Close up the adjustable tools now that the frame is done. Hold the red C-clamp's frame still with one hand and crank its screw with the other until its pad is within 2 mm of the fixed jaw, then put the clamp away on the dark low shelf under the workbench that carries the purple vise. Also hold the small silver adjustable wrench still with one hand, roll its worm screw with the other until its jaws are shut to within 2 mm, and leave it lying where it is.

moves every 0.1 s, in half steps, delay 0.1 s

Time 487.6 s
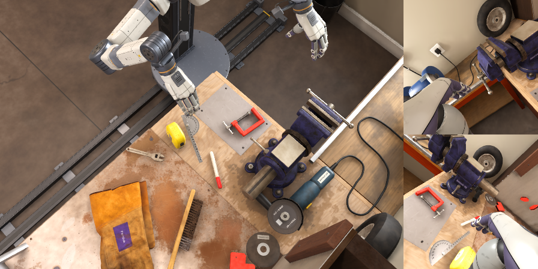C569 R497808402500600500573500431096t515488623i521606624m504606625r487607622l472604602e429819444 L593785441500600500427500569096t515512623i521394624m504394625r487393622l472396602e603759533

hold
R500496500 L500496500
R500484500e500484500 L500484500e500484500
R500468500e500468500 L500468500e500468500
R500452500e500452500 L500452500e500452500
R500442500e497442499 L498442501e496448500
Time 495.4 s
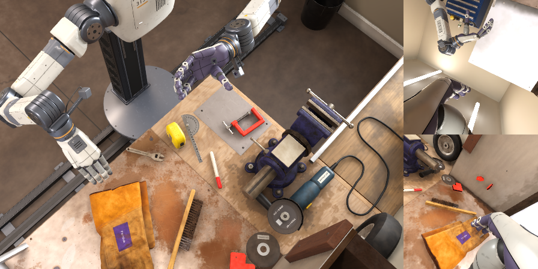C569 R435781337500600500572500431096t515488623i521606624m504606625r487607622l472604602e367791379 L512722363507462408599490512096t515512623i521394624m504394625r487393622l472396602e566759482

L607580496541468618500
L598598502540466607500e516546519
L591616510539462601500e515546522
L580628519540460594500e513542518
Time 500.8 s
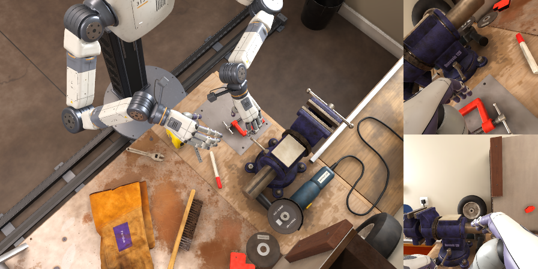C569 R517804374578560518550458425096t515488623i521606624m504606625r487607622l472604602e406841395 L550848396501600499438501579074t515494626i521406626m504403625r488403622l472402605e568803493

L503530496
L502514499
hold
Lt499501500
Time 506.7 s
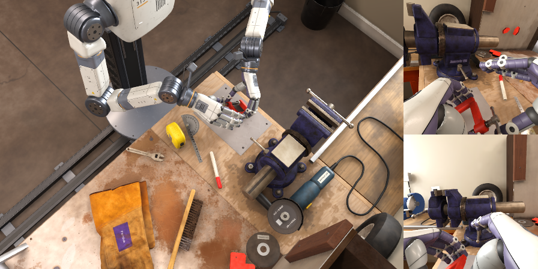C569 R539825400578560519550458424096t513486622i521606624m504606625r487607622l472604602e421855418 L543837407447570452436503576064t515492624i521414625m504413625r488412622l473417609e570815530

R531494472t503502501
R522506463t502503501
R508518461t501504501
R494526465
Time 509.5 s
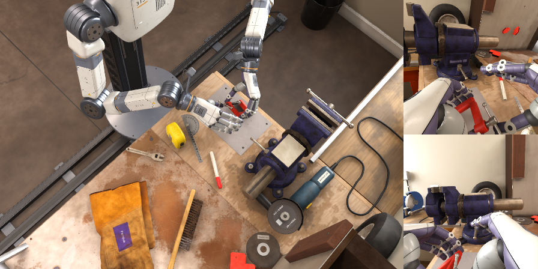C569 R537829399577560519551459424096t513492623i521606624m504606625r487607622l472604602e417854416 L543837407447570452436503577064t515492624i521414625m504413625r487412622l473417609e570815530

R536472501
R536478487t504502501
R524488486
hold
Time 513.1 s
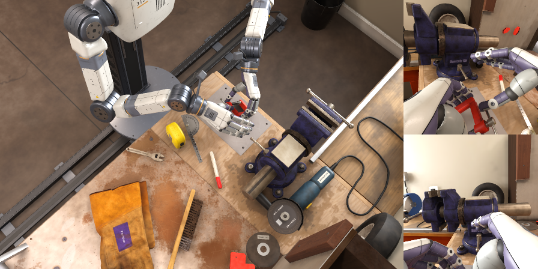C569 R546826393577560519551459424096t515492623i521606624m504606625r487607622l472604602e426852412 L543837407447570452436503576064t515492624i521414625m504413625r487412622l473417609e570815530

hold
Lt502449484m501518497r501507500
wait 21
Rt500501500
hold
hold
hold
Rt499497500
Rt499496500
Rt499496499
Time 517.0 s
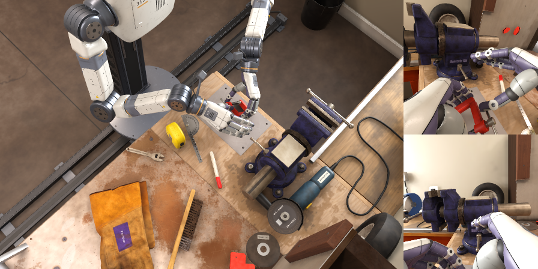C569 R546826393577560519551459424096t516492623i521606624m504606625r487607622l472604602e426852412 L543837407447570452435503576064t515493624i521414625m504413625r488412622l473417609e570815530

Rt499497501
Rt499496500
hold
R496504497
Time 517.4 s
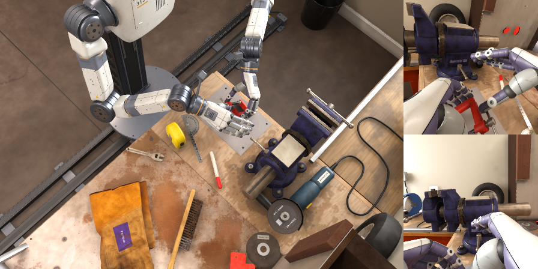C569 R546826393577560519551459424096t515489623i521606624m504606625r487607622l472604602e426852412 L543837407447570452435503576064t515493624i521414625m504413625r488412622l473417609e570815530

R489516492t499498499
R480526490
R471530496
R468524507
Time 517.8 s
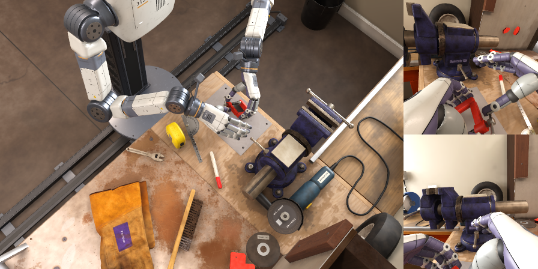C569 R544829392577560519551459424096t516488623i521606624m504606625r487607622l472604602e423852412 L543837407447570452436503576064t515493624i521414625m504413625r488412622l473417609e570816530

R467512520
R474506524t499498499
R486500518
R495500507t500499499
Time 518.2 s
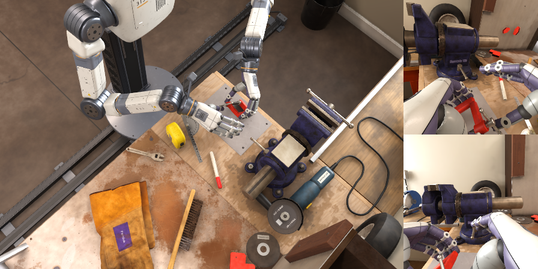C569 R538831395578560519551459424096t514488623i521606624m504606625r487607622l472604602e417853415 L543837407447570452436503576064t514493624i521414625m504413625r488412622l473417609e570815530

hold
Rt501500500
Rt502501501
Rt502502501
Rt502503501
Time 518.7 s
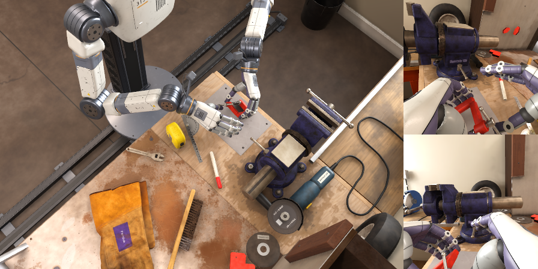C569 R538831396577560519551459424096t514488622i521606624m504606625r487607622l472604602e416853415 L543837407447570452436503576064t514493624i521414625m504413625r488412622l473417609e570815530

Rt502503501
Rt500499500
Rt499497500
hold
Rt500497499
hold
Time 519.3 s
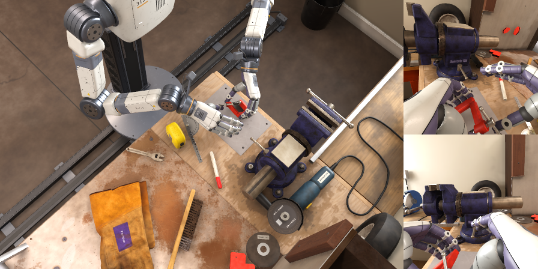C569 R538831396577560519551459424096t515489623i521606624m504606625r487607622l472604602e416853415 L543837407447570452436503576064t514493624i521414625m504413625r488412622l473417609e570815530

R495494494
R488484484
R475468472
R465456468t500506502i500497501m500496500r500497500l500498501 L501498502
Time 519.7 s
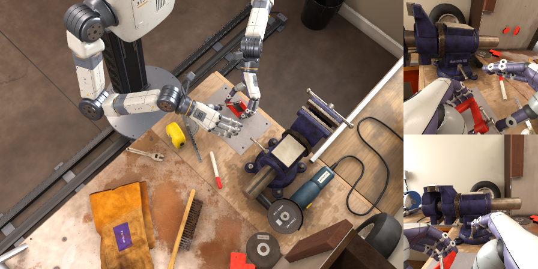C569 R536829394577560519551459424096t515487623i521606624m504606625r487607622l472604602e415853414 L543837407447570452436503576064t514493624i521414625m504413625r488412622l473417609e570815530

R457458470492492506500t500518502i500488501m500488500r500488500l500491505 L508488531
R454470478483484515500m500488500r500488500l500492504e451448412 L520476570
R453480480476478520500t500512500i500489500m500488500r500489500l501493503 L531474601504500494500
R451482481475476521500t500510500i500489500m500488500r500488500l501489503 L535478610507502488500
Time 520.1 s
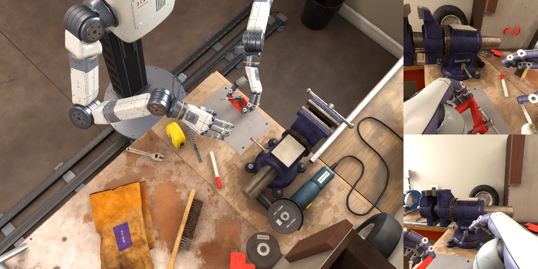C569 R528823388573566519558457431075t515504625i521594625m504595625r488595622l472595607e409847403 L546835414447570452435503576064t513492624i521414625m504413626r488412622l473417609e571813535

R451482477474474519500t500512500i500488500m500488500r500488500l500487502 L537490609514504482500
R449482473474472519500t500512500i500489500m500488500r500488500l499489500 L538498606516504481500
R449482471474472519500t500510500i500489500m500488500r500488500 L537504604516504481500
R446480470473472517500t500509500i500488500m500488500r500488500l500492499 L538508606514506482500t505449484m501518496r500507500
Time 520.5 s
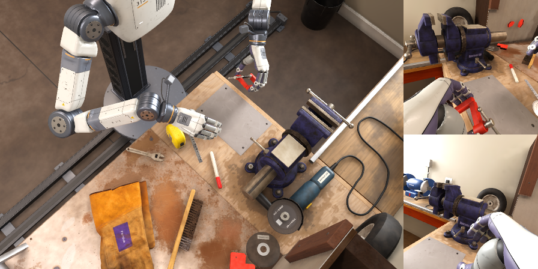C569 R518820384560578518574455450047t515517625i521579626m504579625r488580622l473579610e398832387 L553834435454579459437504578064t513492624i521414625m504413626r488412622l473417609e571802555

R443480470474472515500t501509498i500494499m500497499r500494500l500495500 L535514610514506482500
R443480470476472514500t500500499i500497500m500498500l500498500 L529522608516504481500
R441480469476470514500t501510497i500493498m500496499r500498500l500498500 L517536605517504481500
R440482467476470514500t502527491i499483496m500490498 L507550599517504481500
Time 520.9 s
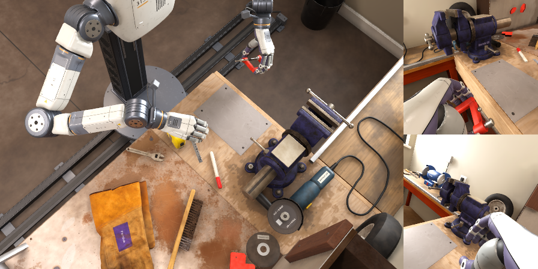C569 R507817378548586514586457472032t516524624i521571625m504572625r488571622l473574609e386814377 L560838456463587468440504580064t513492624i521414625m505413625r488412622l473417609e566789572

R438484468476468514500t500502500i500498500m500499500 L490564587517504481500
R436484469475468512500t499489503i500507502m500502501 L479574577516504481500t506449484
R434482469477466511500 L466584563516504481500
R435484471477466509500t499492502 L459590553514504482500
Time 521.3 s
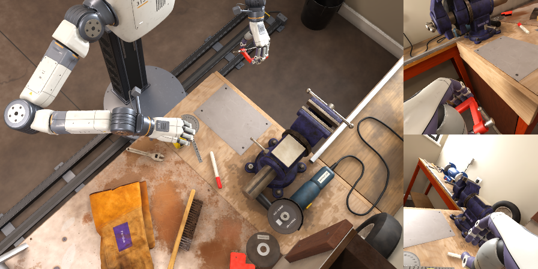C569 R495813372539592508592461497024t516529623i521567625m504569625r488569622l473572609e376799375 L558851472473594478442503582064t514492624i521414625m505413625r488412622l473417609e560781582

R433486472477466509500i500501500 L451596546514504482500
R432488475477466509500 L449594542514504482500
R430488478477466509500 L448592540515504484500
R429488481478464506500 L446594539515504484500e500554487
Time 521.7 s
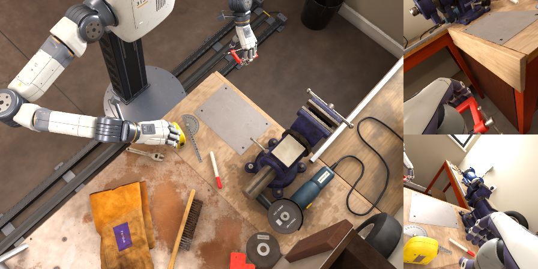C569 R482811366532595502592468523030t515524624i521569625m504569625r488569622l473572609e368788378 L550869482483598487444502583064t515492624i521414625m505413625r488412622l473417609e559785582

R430492487480462505500e465354524 L445594533514504482500e498566481
R430492489479462503500e474358528 L439592525513504481500e493580477
R427492491479464503500 L430588511514504482500
R424496494480464501500 L421580498513504485500
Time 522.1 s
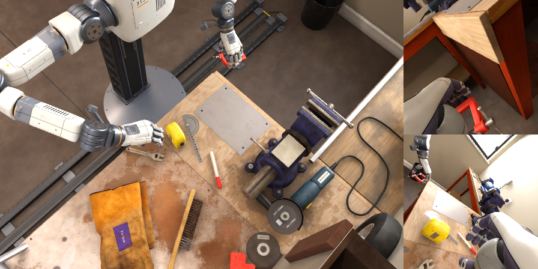C569 R469809363529595496584476548030t515524624i521569625m504569625r488569622l473572609e362764382 L539887488494600495446500584064t516492624i521414625m505413625r488412622l473417609e559797579

R422500500483462502500 L414568479508502489500
R420502505483460502500 L409558464
R422506513485460501500 L409544448
R422508517484462499500 L409534439e458600436
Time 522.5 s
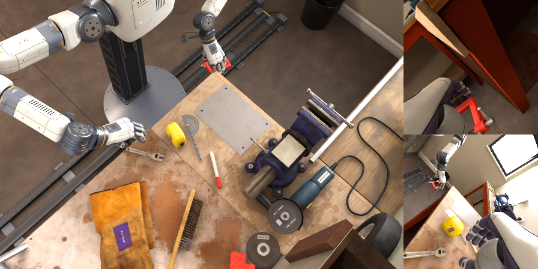C569 R454809363530595492570484570030t515524624i521569625m504569625r488569622l473572609e357754389 L523901484499600500447500585064t516492624i521414625m505413625r488412622l473417609e553818572

R421512525486460498500 L409526430e454596427
R419514530486460498500 L413522429e448588425
R419518539488460497500 L410522428e440582425
R417520544487460495500 L412522431e438572426
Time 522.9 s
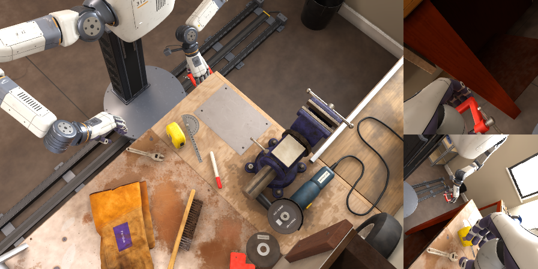C569 R439811368534593491549490586030t515524624i521569625m504569625r488569622l473572609e353748397 L506906471499600500447500585064t516492624i521414625m505413625r488412622l473417609e544836559

R418524555488460494500 L436514451
R418526559489462496500e470490559 L471504476
R440522546494472496500
R472510525 Lt502449484i499531495
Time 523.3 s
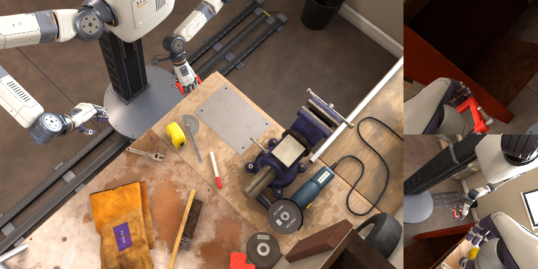C569 R424816379540591493526496597030t515524624i521569625m504569625r488569622l473572609e348743407 L496909463499600500447500585064t516492624i521414625m505413625r488412622l473417609e535846549

L500498500
hold
hold
hold
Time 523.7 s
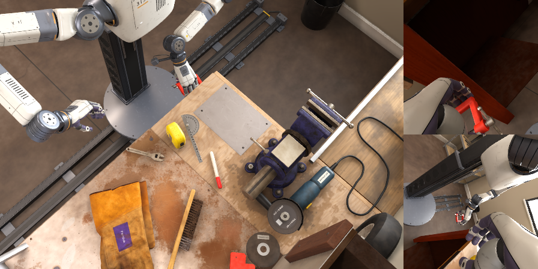C569 R422816380541591494522496597030t515524624i521569625m504569625r488569622l473572609e347743410 L496909463499600500447500585064t516492624i521414625m505413625r488412622l473417609e535846549

R498500501
B500494500
B500481500
B500464500
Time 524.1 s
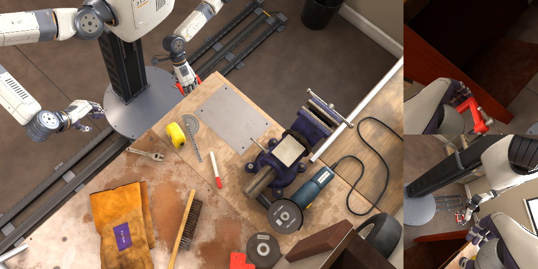C569 R422816380540591494523497597030t515524624i521569625m504569625r488569622l473572609e346743410 L495909462499600500447500585064t516492624i521414625m505413625r488412622l473417609e535846548

B500450500
B500441500
B501440500
B501442500
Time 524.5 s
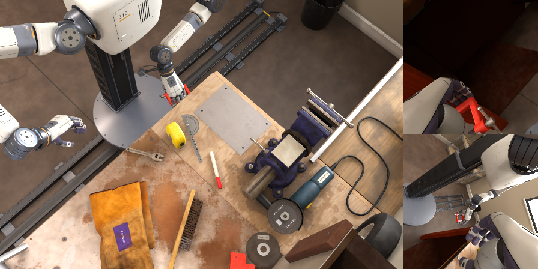C569 R407816364541591494523496597030t515524624i521569625m504569625r488569622l473572609e334743397 L480909447499600500447500585064t516492624i521414625m505413625r488412622l473417609e522846535

Lt501449484r501506499 B500452500
B500465500
B500482500
hold
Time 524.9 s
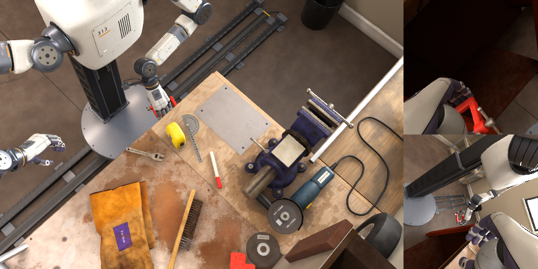C569 R395817351541591494523496597030t515524624i521569625m504569625r488569622l473572609e320743382 L468909434500600500447499585064t514492624i521414625m505413625r488412622l473417609e508846520

hold
hold
hold
hold
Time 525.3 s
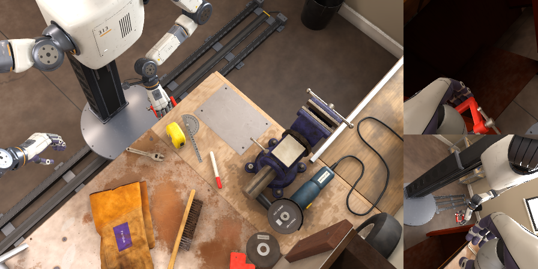C569 R395816352540591494523497597030t515524624i521569625m504569625r488569622l473572609e319743381 L469909434499600500447500585064t514492624i521414625m505413625r488412622l473417609e507846520

hold
hold
hold
hold
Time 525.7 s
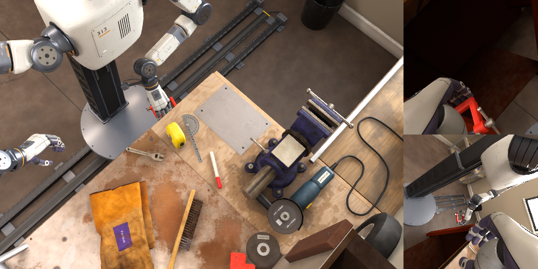C569 R394816351541591494523496597030t515524624i521569625m504569625r488569622l473572609e319743381 L468909434499600500447500585064t514492624i521414625m505413625r488412622l473417609e507846519

R499504498 L500502500
R499512498e500510500 L499508498t504449484r500507500e500510500
R500520500e500520500 L500516500e500520500
R501526502e499528503 L500524500e500530500
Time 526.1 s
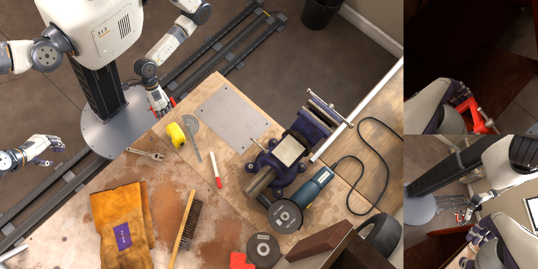C569 R394818351541591494523496597030t515524624i521569625m504569625r488569622l473572609e319744381 L468910434499600500447500585064t514492624i521414625m505413625r488412622l473417609e507846519

R500530500e499534503 L500530500e500534500
R498540501e500540500 L500538500e500540500
R498548501e500544500 L498544501e500544500
R500554500e501548497 L500552500e500546500
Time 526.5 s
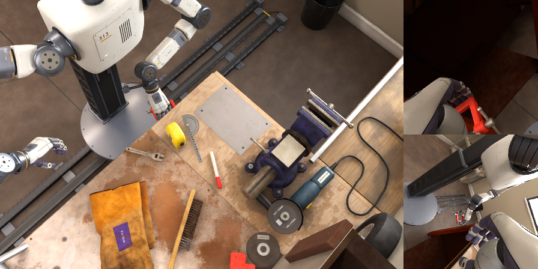C569 R394824351540591494523496597030t515524624i521569625m504569625r488569622l473572609e319750381 L468917434499600500447500585064t514492624i521414625m505413625r488412622l473417609e507853519

R500554500e501548497 L500554500e498548501
R500552500e501548497 L500550500e500548500
R500550500e500548500 L498548501e500548500
R500548500e500548500 L500544500e500548500
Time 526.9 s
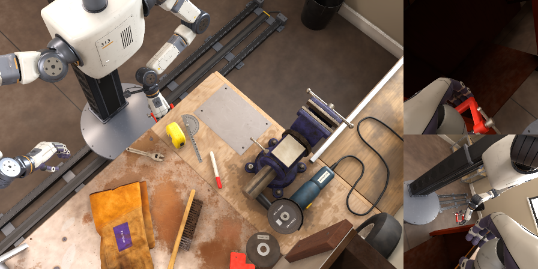C569 R394835351540591494523496597030t515524624i521569625m504569625r488569622l473572609e319759380 L468927434499600500447500585064t514492624i521414625m505413625r488412622l473417609e507862519

R500546500e500548500 L500544500e500548500
R500546500e500548500 L500544500e500548500
R500546500e500548500 L500546500t505449484m500518496e500546500
R498546501e500546500 L500544500e500546500
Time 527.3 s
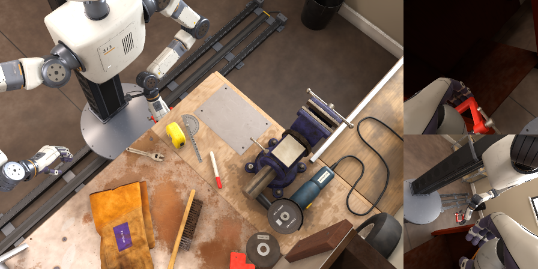C569 R394844351540591494523496597030t515524624i521569625m504569625r488569622l473572609e319768380 L468936434499600500447500585064t514492624i521414625m505413625r488412622l473417609e507871519

R498544501e501544502 L500542500e500546500
R500546500e500546500 L500544500e500548500
R500546500e500548500 L500544500e500548500
R500550500e500550500 L500548500e500548500
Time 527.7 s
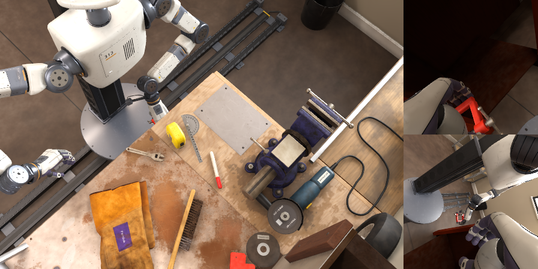C569 R394852351541591494523496597030t515524624i521569625m504569625r488569622l473572609e319777380 L468945434499600500447500585064t516492624i521414625m504413625r488412622l473417609e507880519

R500548500e500548500 L500546500e500548500
R500546500e500548500 L500544500e500548500
R500544500e500546500 L500542500e502546499
R500544500e501546502 L500542500e502546499
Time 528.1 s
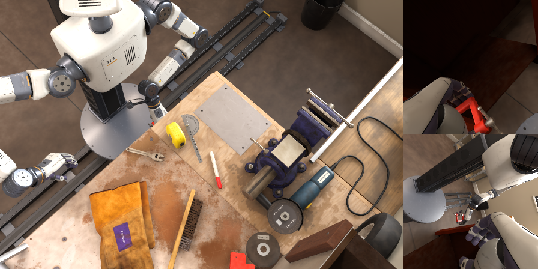C569 R394861351541591494523496597030t515524624i521569625m504569625r488569622l473572609e319786380 L468954434499600500447500585064t516492624i521414625m504413625r488412622l473417609e507889519

R500548500e500546500 L500546500e500546500
R500548500e500546500 L500546500e500548500
R498548501e500548500 L500546500e500548500
R500548500e500548500 L500546500e500548500
